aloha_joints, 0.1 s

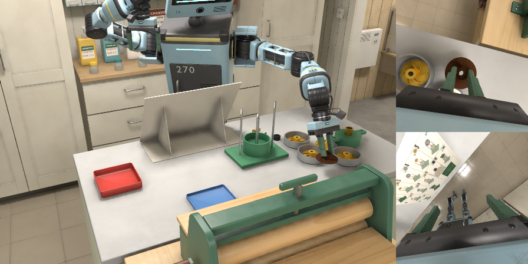R joints 138 34 -75 98 -60 115 -106, 403 -160 398, 0 0 -100, 0 -100 0, 110. L joints 107 55 -94 53 78 -62 -144, 642 596 86, 37 23 -90, 56 -83 1, 26. Torso joints 461. Base. Camera 1927 348 794, -88 -16 -45, -18 98 -2
[1.863, 0.954, -1.642, 0.919, 1.366, -1.079, -2.510, 0.23, 2.401, 0.593, -1.312, 1.702, -1.055, 2.005, -1.858, 1.00, 0.461, 0.000, 0.000, 0.000]

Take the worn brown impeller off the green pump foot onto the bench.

[1.785, 0.917, -1.633, 0.839, 1.358, -1.006, -2.487, 0.00, 2.401, 0.594, -1.311, 1.704, -1.054, 2.005, -1.857, 1.00, 0.461, 0.000, 0.000, 0.000]
